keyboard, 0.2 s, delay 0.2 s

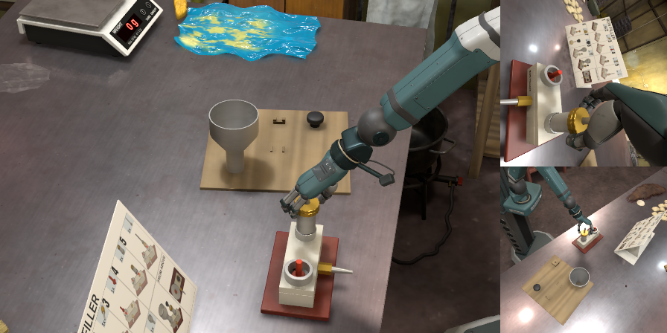R 103 1175 1248, -16 94 31, -88 1 -48, 55, tips 15 12 124, 24 81 125, 6 82 125. Base. Camera 1334, -1 65 76, 100 1 0

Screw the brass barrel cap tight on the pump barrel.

> x30 thumb 1 21 -4 index -1 -10 -1 middle 0 -9 -2
